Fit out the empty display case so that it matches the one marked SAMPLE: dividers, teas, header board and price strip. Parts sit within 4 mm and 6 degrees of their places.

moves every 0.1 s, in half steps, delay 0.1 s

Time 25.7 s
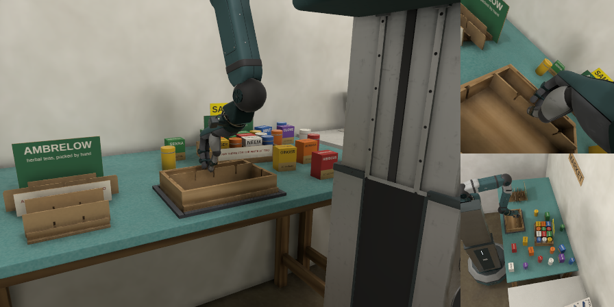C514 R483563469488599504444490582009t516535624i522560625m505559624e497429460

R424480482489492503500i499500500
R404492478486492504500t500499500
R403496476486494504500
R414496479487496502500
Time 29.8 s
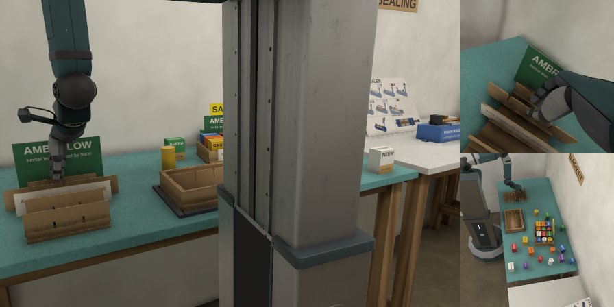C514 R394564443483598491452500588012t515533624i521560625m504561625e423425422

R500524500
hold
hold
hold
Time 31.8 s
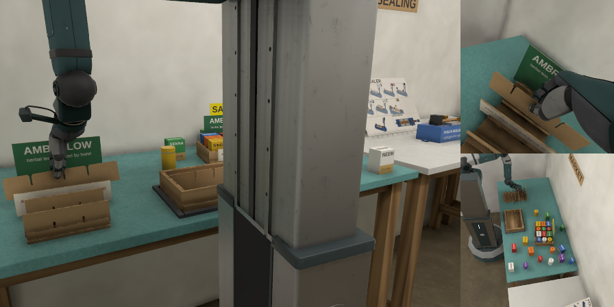C514 R396559444488599491448502585000t517542622i522557625m505555624e423422422

R522432500501460465500
R523452498501456465500
R523466498500456467500
R523476498497456467500
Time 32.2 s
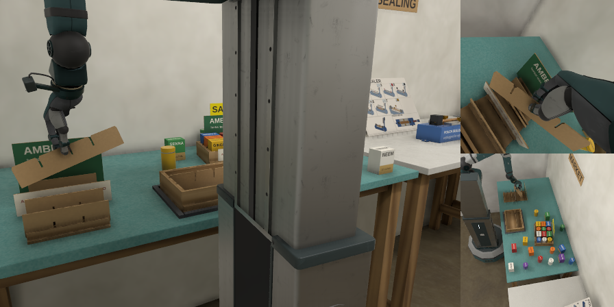C514 R401546444515599494427516567000t517542622i522557625m505555624e427404420

R524482496496454469500
R524486496495452471500
R524486496496452473500
R524486496493452474500
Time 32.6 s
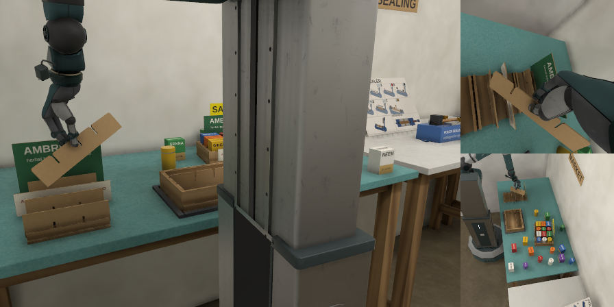C514 R407542443538593500415535539000t517542622i522557625m505555624e428398418

R524486496492452476500
R525486497491452477500
R527486496490452479500
R527486496487452480500
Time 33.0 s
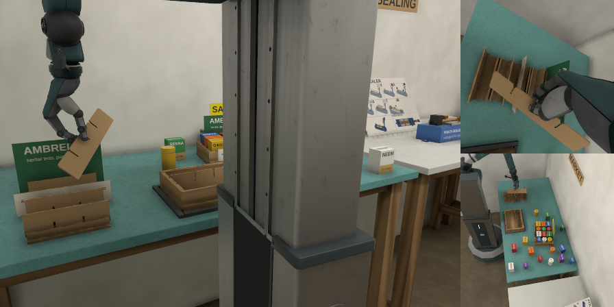C514 R413539443551585511414551506000t517542622i522557625m505555624e429396418

R529486495486450481500
R529486495485450483500
R529484495484450485500
R528484497482452487500
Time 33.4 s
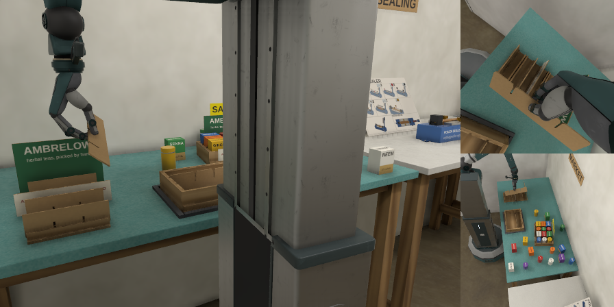C514 R419536442556580523426560471000t517542622i522557625m505555624e431395418

R528484497480452487500
R529488495479452489500
R529494495477452492500
R530504493475452494500
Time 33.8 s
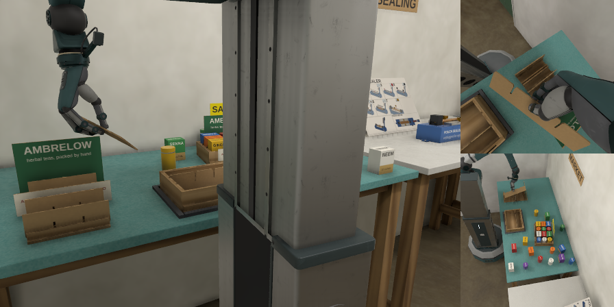C514 R425533441553579530447559439000t517542622i522557625m505555624e432394419

R529512492474452496500
R527522491473452497500
R527530491471454498500
R527534491468456501500
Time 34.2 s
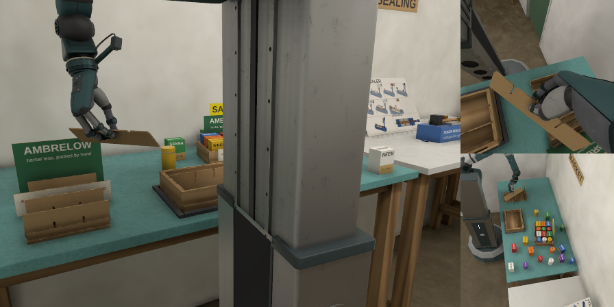C514 R432537440544584532475545415000t517542622i522557625m505555624e433398422

R529536492469456504500
R529536492468458506500
R529536492467460507500
R528536494466462509500
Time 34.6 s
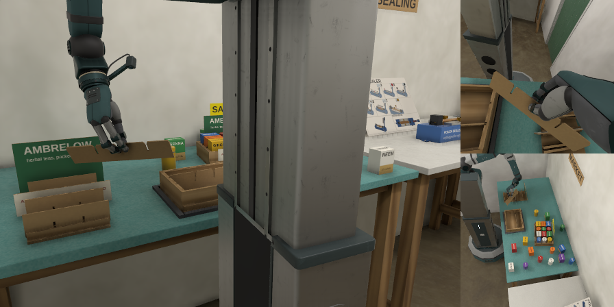C514 R437544438532592523503523403000t517542622i522557625m505555624e434407427

R527534496466464512500
R522528495472472511500
R517520496479480508500
R509512496487488506500
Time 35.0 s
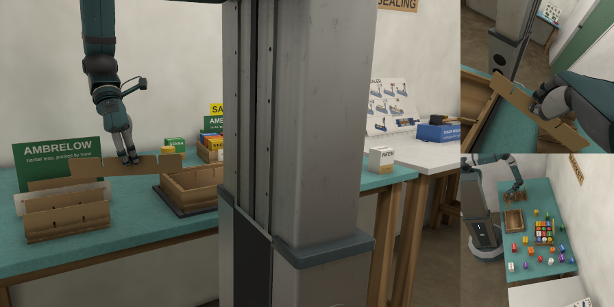C514 R442551437521597507524502403000t517542622i522557625m505555624e437417432

hold
R500502500
hold
hold
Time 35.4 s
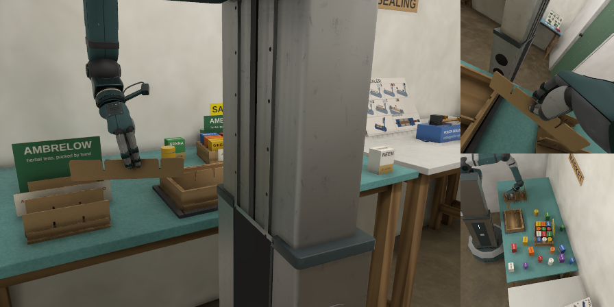C514 R443553436519598504528499404000t517542622i522557625m505555624e438420433

hold
hold
hold
hold
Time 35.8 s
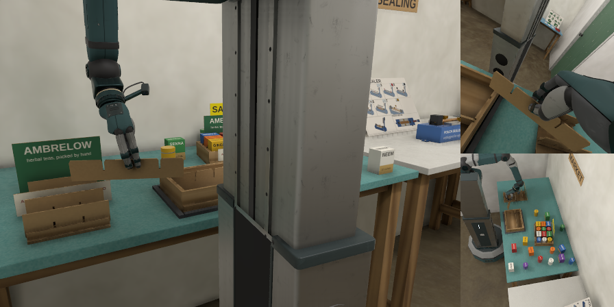C514 R443553437519598504527499404000t517542622i522557625m505555624e438420433

B497500501
B490500506
B478500512
B466499519
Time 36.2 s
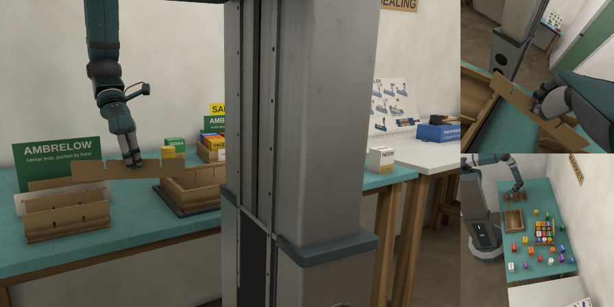C514 R444553437519598505528499404000t517542622i522557625m505555624e439420433

B455499525
B447499529
R500500500 B440498531
B435498535
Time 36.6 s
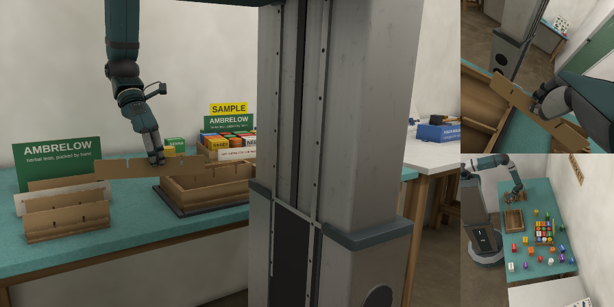C514 R457553441519598506535499406000t517542622i522557625m505555624e451420436

B433498536
B432498536
B434498536
B438498534
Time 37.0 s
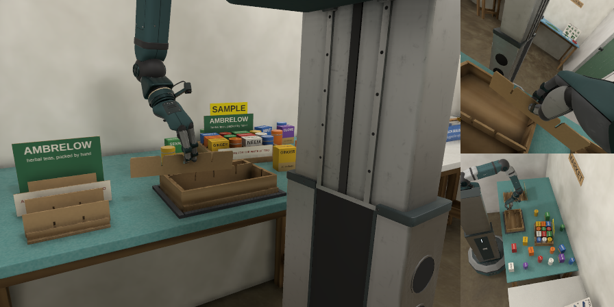C514 R475553449518598508545499411000t517542622i522557625m505555624e468420443

B444498531
B452498526
B461499520
B472499514
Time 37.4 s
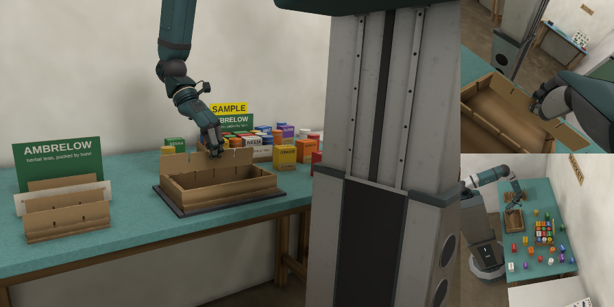C514 R488553456517598509553499415000t517542622i522557625m505555624e483420451

R499500498 B483499508
hold
hold
hold
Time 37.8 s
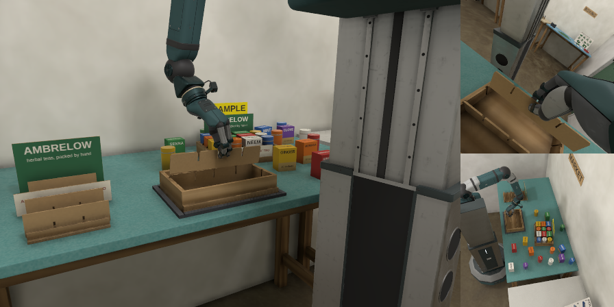C514 R492553459517598510555499416000t517542622i522557625m505555624e488420454

hold
hold
hold
hold
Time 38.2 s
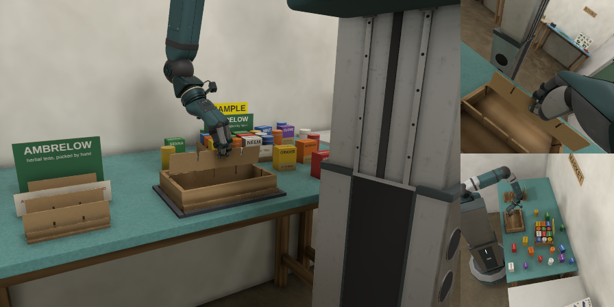C514 R492553459517598510555499416000t517542622i522557625m505555624e488420454

B500500500
hold
R501500502499500498500
R505500506490500495500
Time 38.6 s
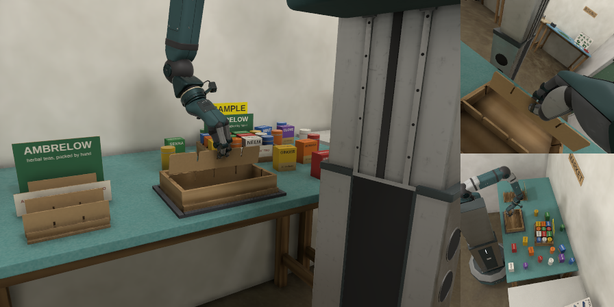C514 R492553459517598510555499416000t517542622i522557625m505555624e488420454

R510500512482498492500
R514500517477498488500
R511504516476500487500
R508514509485500492500
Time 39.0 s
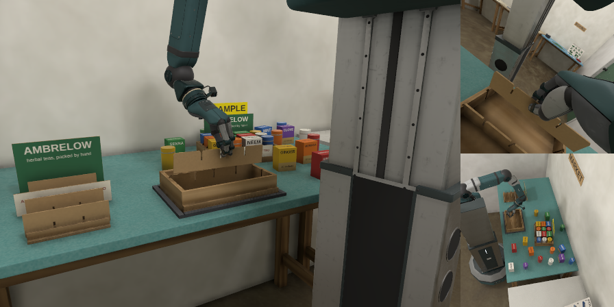C514 R494552461523597497555484418000t517542622i522557625m505555624e490425457

R501522502495500497500
R499516498
hold
R500500500
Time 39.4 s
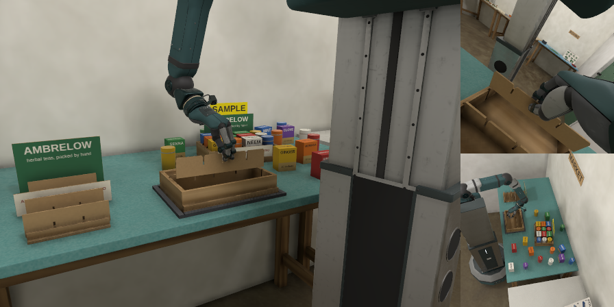C514 R495556462526596492554479419000t517542622i522557625m505555624e491433458

hold
R500502500
R500506500
R500508500
R500510500
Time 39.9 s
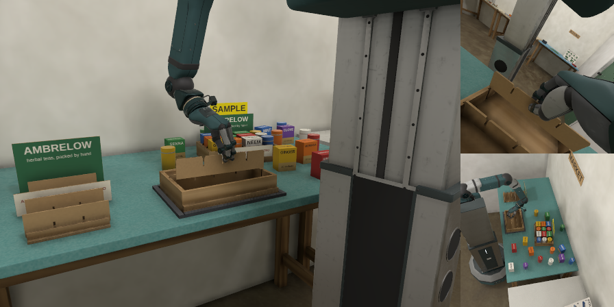C514 R495557462526596492554479419000t517542622i522557625m505555624e491433458

R500510500
R499510498
R499506498
R495504497502500499500
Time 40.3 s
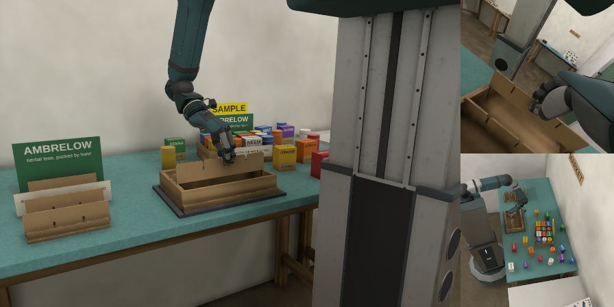C514 R495559462526596492554479419000t517542622i522557625m505555624e491436458

R492502497503500497500
hold
R500502500
R504506502498500501500
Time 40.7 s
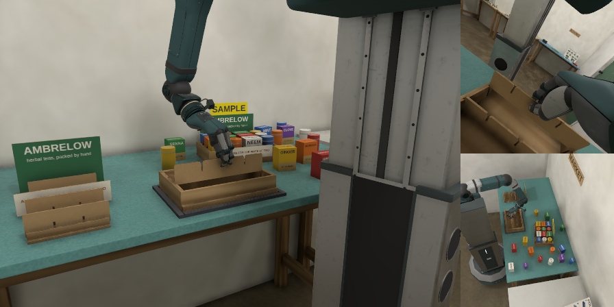C514 R494559461527596494554479418000t517543622i522557625m505555624e490437457

R504508502
R503506500
hold
hold
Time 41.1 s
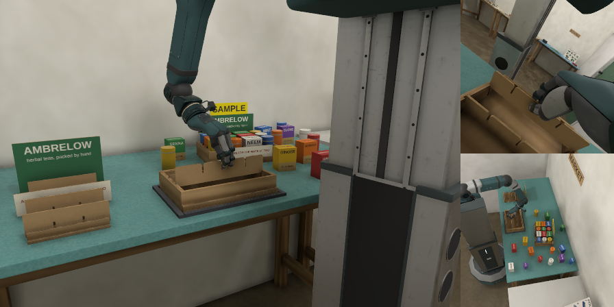C514 R494560461527596493554479418000t517543622i522557625m505555624e490438457

R501502502
R500520500
R499540498
R499542498502500499500
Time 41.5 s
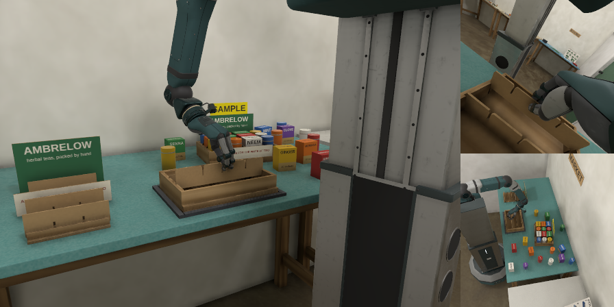C514 R494563461527596493554479418000t517543622i522557625m505555624e491439457

R499532498
R500518500
hold
R500500500
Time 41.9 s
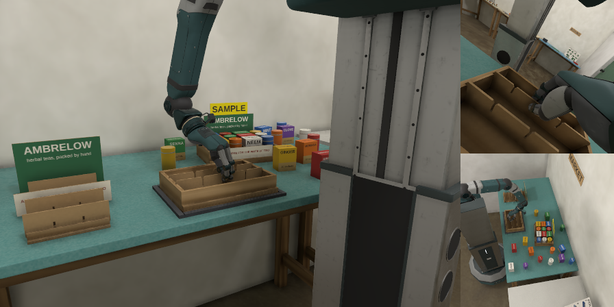C514 R494569461528596493554479418000t517543622i522557625m505555624e491447456

hold
Rt500505498i500498499m500498499
Rt500502500i500499500m500499500
Rt500499500i500501500m500501500
Rt500497500i500503500m500503500
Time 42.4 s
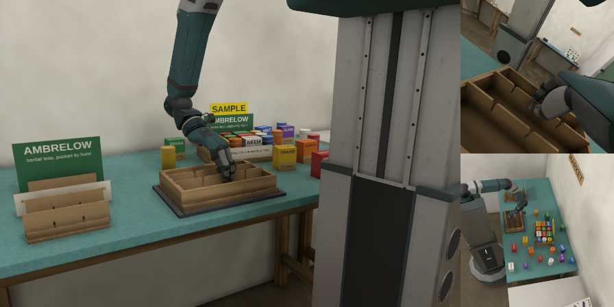C514 R494569461527596494554479418000t517542623i522558626m505556624e491447456

R500498500
R500490500
R500478500t499497501
R500466500t499495501i499500500m500502501
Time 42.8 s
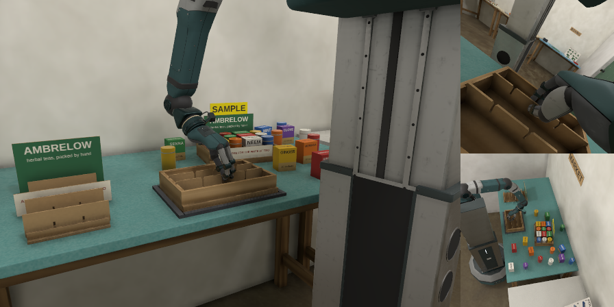C514 R494568461527596494554479418005t516539622i522560625m505558624e491446456

R499458498504502499500t499495501i499500500
R487466488525512495500t499496501
R474478475548524491500
R467490468560536491500t500498501
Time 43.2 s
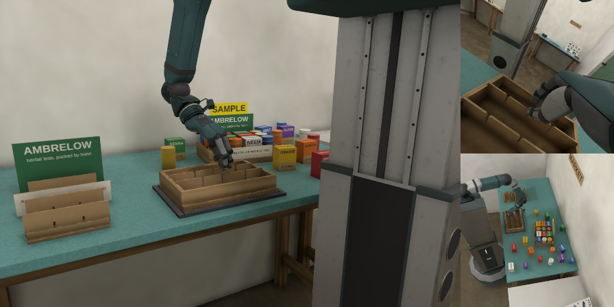C514 R492560460529596504549488413011t515534624i521561625m505560625e489436456

R466496466561544495500
R467498470560548499500
R467498473555552503500
R467500473552556508500
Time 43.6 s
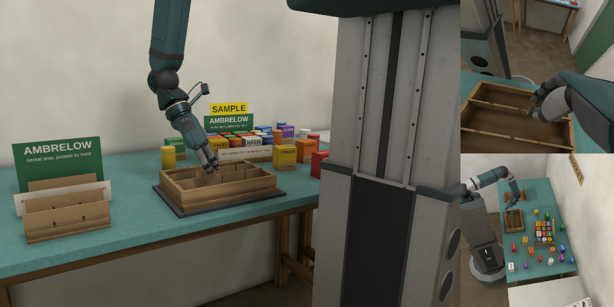C514 R485559454539586533519528406013t515533625i521561625m505560625e481425447

R468500475547558512500
R468498478543562516500
R469498479537564518500
R470498481532566522500
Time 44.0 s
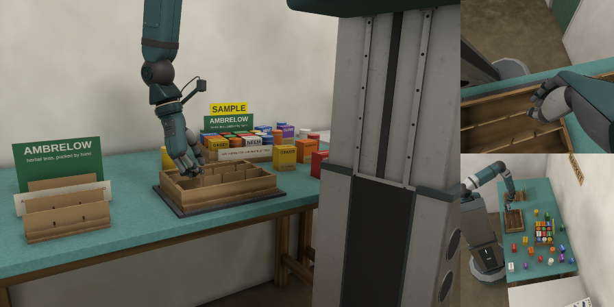C514 R478559448548577542476557421013t515533625i521561625m505560625e478419439

R470496481528566523500
R473496478522568526500
R474498475519568528500
R477500473515568532500
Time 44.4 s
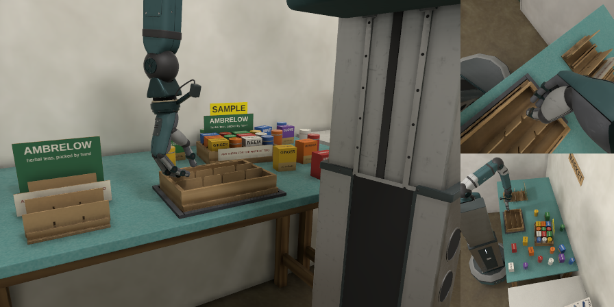C514 R472558443553579532435561455013t515533625i521561625m505560625e476413435

R478500469510568533500
R480498467506568534500
R481498469500566537500
R481500469497566539500
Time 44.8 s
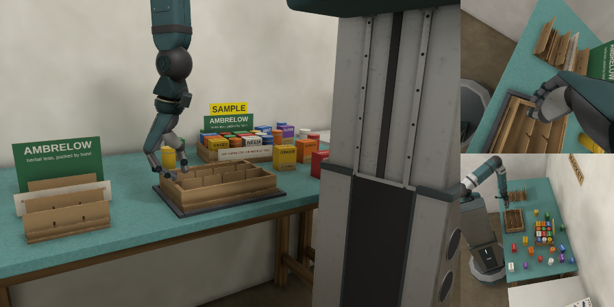C514 R467558436543589513410544498013t515533625i521561625m505560625e475411432

R483500467493564541500
R483500467488562542500
R483500467484560543500
R485502468479558547500
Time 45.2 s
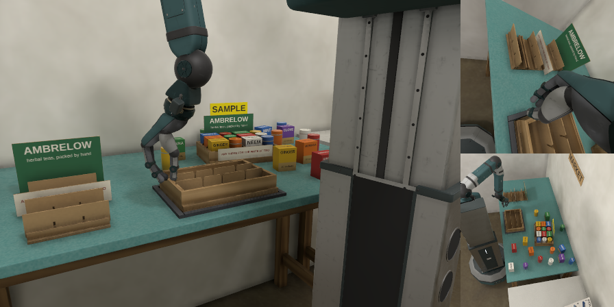C514 R462558429516598492410518539013t515533625i521561625m505560625e474413429

R485504468475556548500
R485504468472550545500
R487504472473544542500
R490504479476532534500
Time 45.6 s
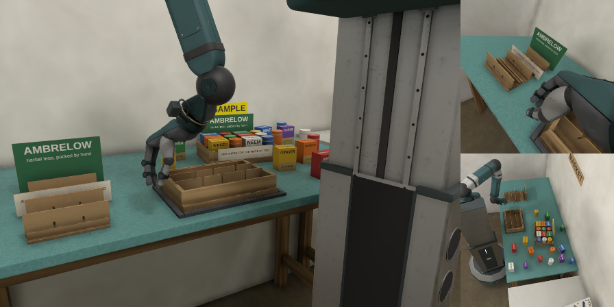C514 R458559422478594475428502569013t515533625i521561625m505560625e470423426

R493502485481522524500
R496500493490510513500
hold
R500502500500500500500
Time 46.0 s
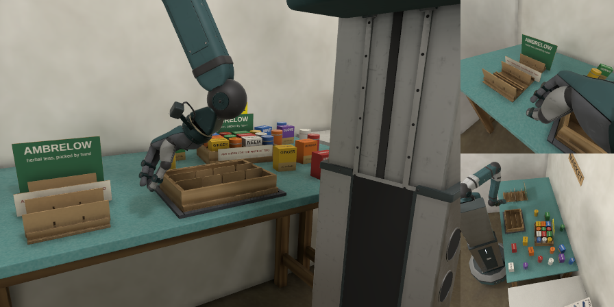C514 R456559419461587469438500578013t515533625i521561625m505560625e469431423

hold
R500500500 B501500499
B508500496
B520500490
B535499483
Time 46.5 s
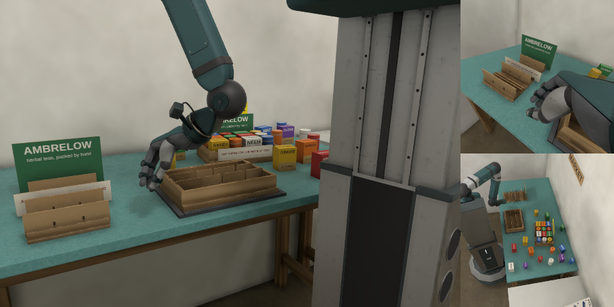C514 R455559419461587469438500579013t515533625i521561625m505560625e468432423

B547499477
B557499473
B562499471
B562498469
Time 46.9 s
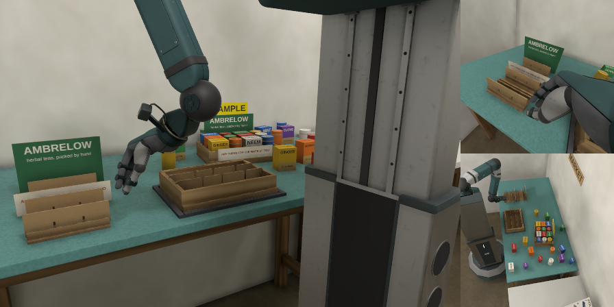C514 R442559414459587472443500582013t515533625i521561625m505560625e455432418

B558498470
B551499475
B540499482
B527500487
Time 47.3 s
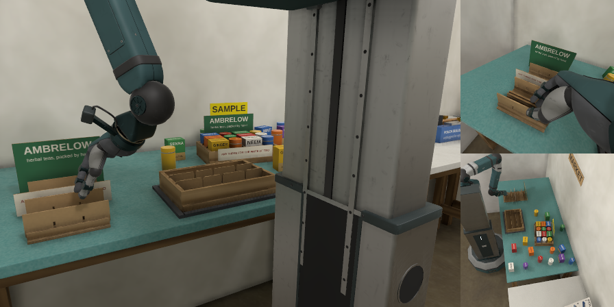C514 R423559409457587476450500587013t515533625i521561625m505560625e437432412

B512500494
hold
hold
hold
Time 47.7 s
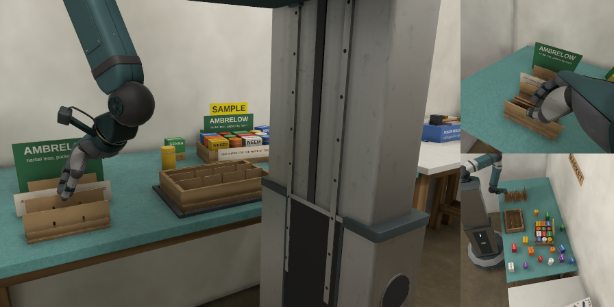C514 R418559408456587477452500588013t515533625i521561625m505560625e432432410

hold
hold
hold
R500522500
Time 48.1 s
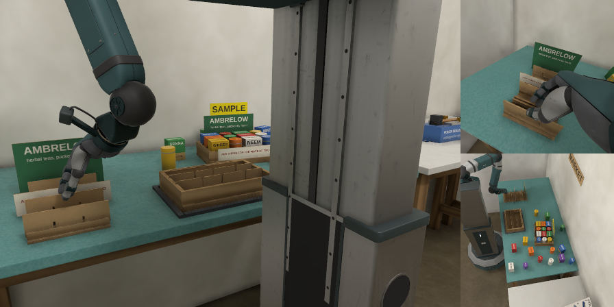C514 R418559408456587477452500588013t515533625i521561625m505560625e432432410

R497544500
R496548499
R498538499
R502522501
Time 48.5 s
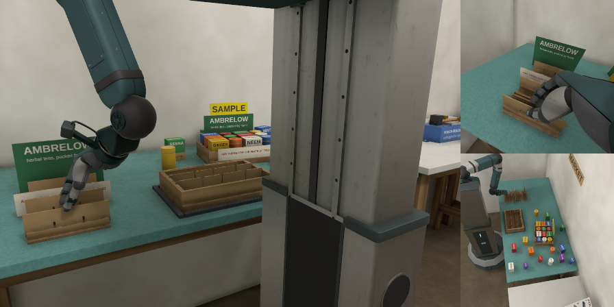C514 R417566408456587476452500588013t515533625i521561625m505560625e432438410

R502508501
hold
hold
Rt500507498i500498500m499497499
hold
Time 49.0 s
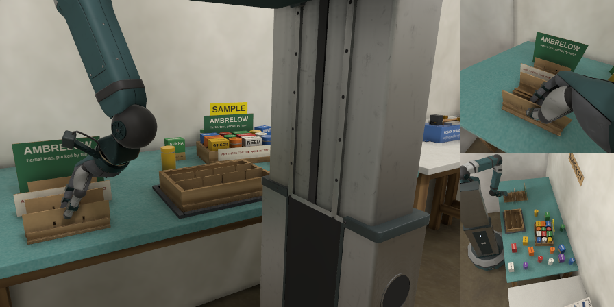C514 R418569408456587476452500588013t515533625i521561625m505560625e432441410

Rt500507498i500497499m500497499
Rt501505499i500497499m500497499
Rt501504499i500497499
Rt501504499m500497499
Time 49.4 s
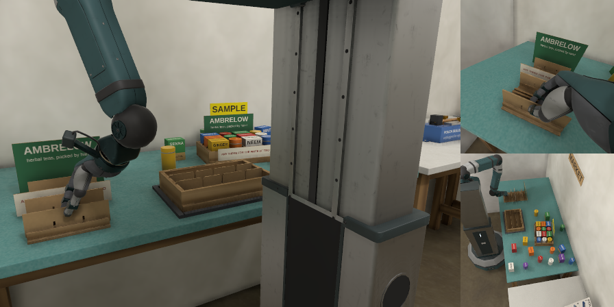C514 R418569408456587476452500588002t516540623i521557625m504557624e432441410

hold
Rt500504499i500498500
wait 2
Ri499497499
Ri499496498
R500496500
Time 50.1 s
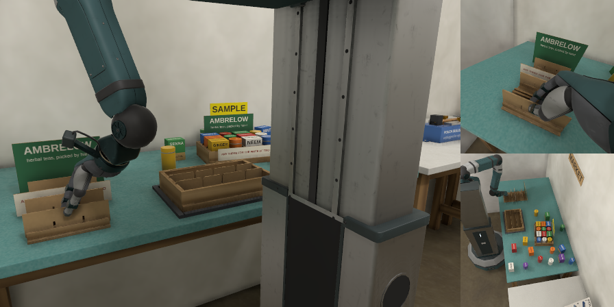C514 R418569408456587476452500588000t516541623i521556625m504556624e432441410

R502476501500502500500
R508456509500504500500
R529448534500514500500
R549450561502524501500
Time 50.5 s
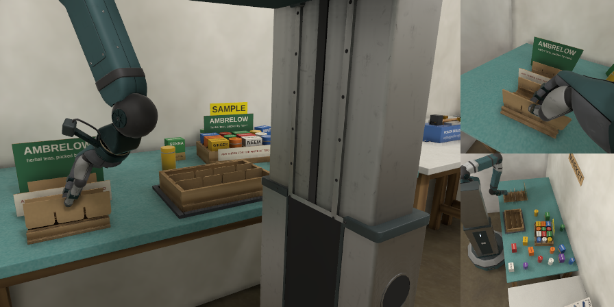C514 R419563410456587477454500589000t516541623i521556624m504556624e432437411

R565456579500530503500
R571464587502534501500
R577470586503536503500
R582476583503536503500
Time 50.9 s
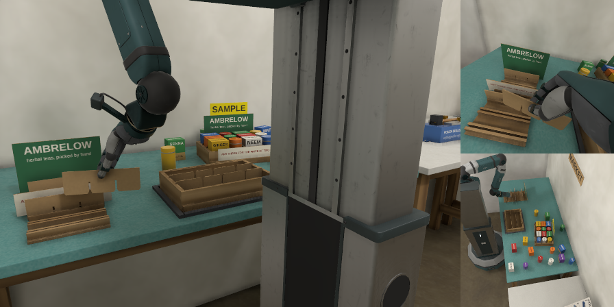C514 R432554426451586488475499597000t516541623i521556624m504556624e442429425

R589482578503536503500
R595488573502538501500
R601492563502538501500
R602492555504536501500
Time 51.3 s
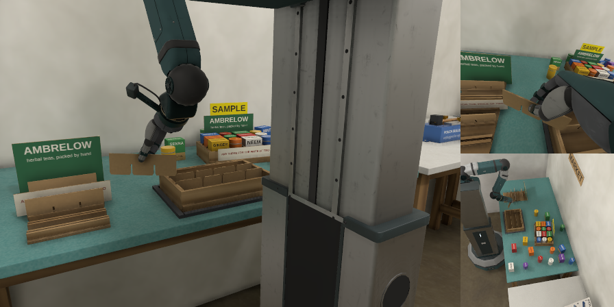C514 R450550443448585503502497600000t516541623i521556624m504556624e459427440

R594492546503532500500
R582494536503528500500
R561496527503522500500
R543498517501514498500
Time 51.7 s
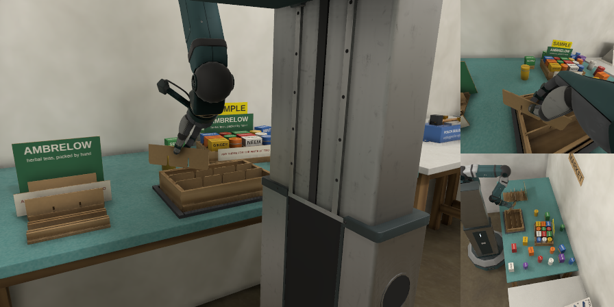C514 R468549452449585516523496597000t516541623i521556624m504556624e476427449

R522498511500508500500
hold
hold
hold
B501500498
